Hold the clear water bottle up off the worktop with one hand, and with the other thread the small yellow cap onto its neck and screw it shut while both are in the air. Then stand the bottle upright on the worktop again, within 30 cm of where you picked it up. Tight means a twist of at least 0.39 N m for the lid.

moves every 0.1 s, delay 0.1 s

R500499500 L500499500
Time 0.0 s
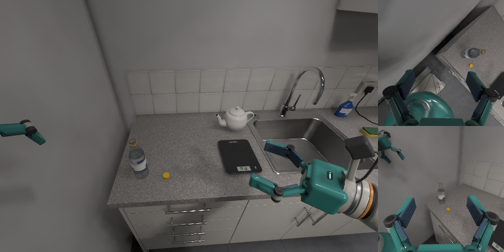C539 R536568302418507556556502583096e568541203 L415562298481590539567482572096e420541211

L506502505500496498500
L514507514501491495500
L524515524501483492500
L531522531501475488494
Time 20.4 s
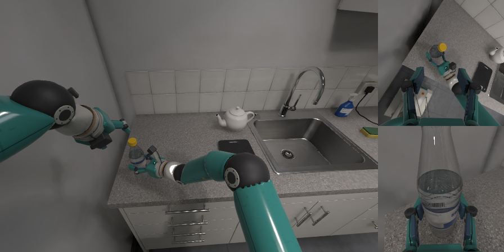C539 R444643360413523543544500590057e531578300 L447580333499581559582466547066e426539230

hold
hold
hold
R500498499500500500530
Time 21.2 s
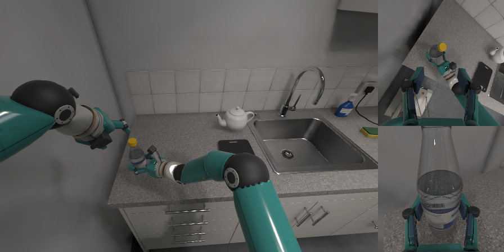C539 R444643361413523543544500590068e531578300 L447581333499581559582467547066e426539230

hold
hold
hold
R502499498500500500508
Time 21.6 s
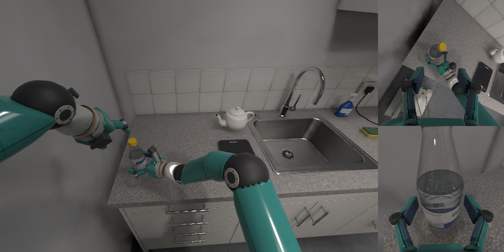C539 R444643360413523543544500590088e531578300 L447581333499581559582467547066e426539230

R510496494
R518492491
R526488487
R531484484
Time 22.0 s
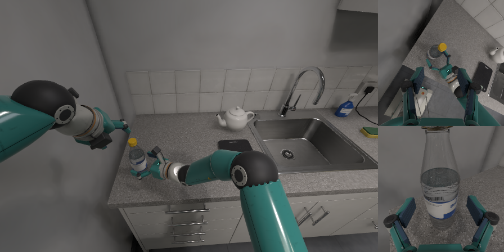C539 R450641358413523543544500590096e534575299 L447581333499581559582467547066e426539230

R533480483
R532478484
R530476485
R526475486
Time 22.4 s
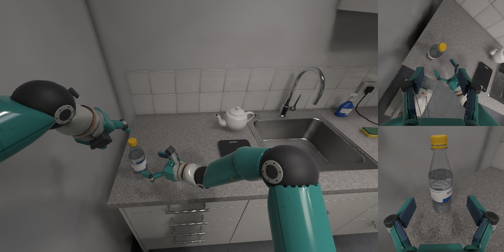C539 R464633351413523543544500590096e546565293 L447581333499581559582467547066e426539230

R519480490
R511487494
R505494497
hold
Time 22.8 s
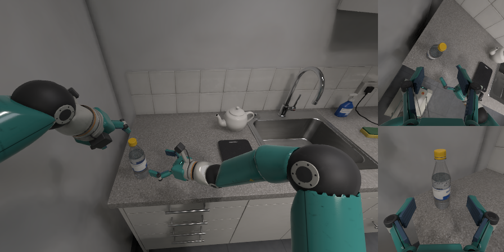C539 R472626347413523543544500590096e553558287 L447581333499581559582467547066e426539231

hold
hold
hold
hold
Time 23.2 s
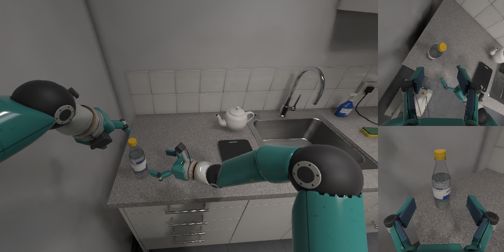C539 R472626347413523543544500590096e554558287 L447581333499581559582467547066e426539230

hold
hold
hold
hold
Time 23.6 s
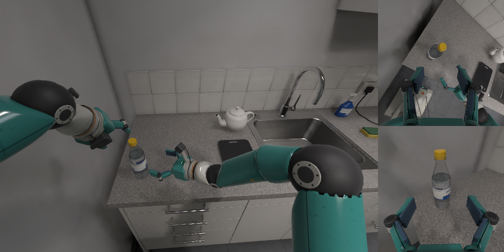C539 R472626347413523543544500590096e554558287 L447581333499581559582467547066e426539230

done
